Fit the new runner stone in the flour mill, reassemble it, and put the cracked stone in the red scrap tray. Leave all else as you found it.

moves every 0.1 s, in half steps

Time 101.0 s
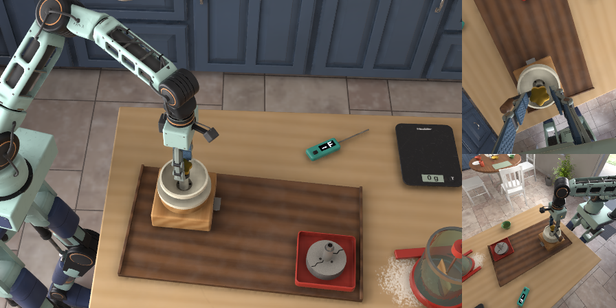C554 R477856500501600499478499403055e406784554

hold
hold
R500500500500454500500
R500500500500408502500e485470473
R498498498500390502500
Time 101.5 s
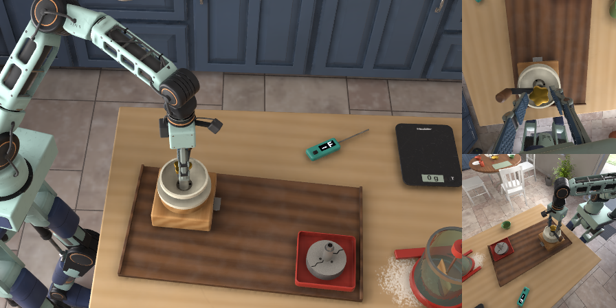C554 R477857500500600499522499402055e404781551

R500500498500390500500
R500500498502390500500e482464464
R498500500500390500500
R500500500500392500500
R498498500500390502500
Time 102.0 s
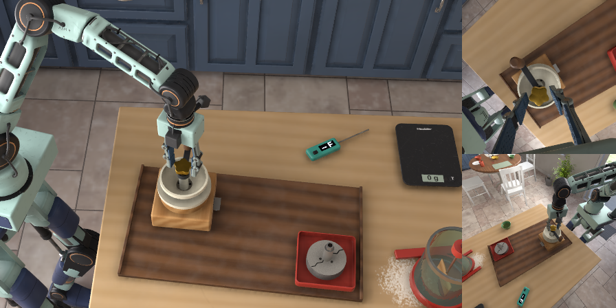C554 R477857500501600499595499470055e399771540

R500498498500390502500e489476461
R500500500500390500500
R500500500502392500500
R498500498502392502500e492486466
R500500498500392502500
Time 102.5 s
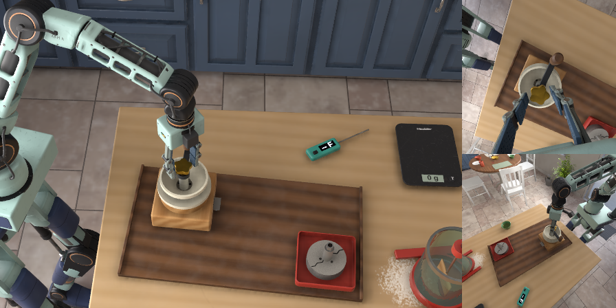C554 R477857500500600499581500558055e396766529

R500500502500390500500
R500498500502390500500
R498500498502392500500e496492477
R500500500500392500500
R500500502500390500500
